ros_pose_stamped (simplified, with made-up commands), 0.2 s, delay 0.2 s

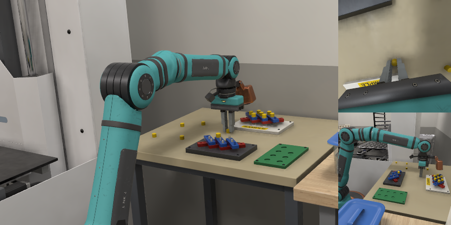R 801 199 17, 0 0 -100, -21 98 0, 15. Camera -495 -1001 549, 63 74 -25, 74 -66 -8
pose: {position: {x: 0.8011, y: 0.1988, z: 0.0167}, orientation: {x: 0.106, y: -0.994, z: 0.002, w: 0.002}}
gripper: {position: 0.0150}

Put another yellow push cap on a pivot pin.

pose: {position: {x: 0.7880, y: 0.1867, z: 0.0639}, orientation: {x: 0.106, y: -0.994, z: 0.002, w: 0.002}}
gripper: {position: 0.0001}
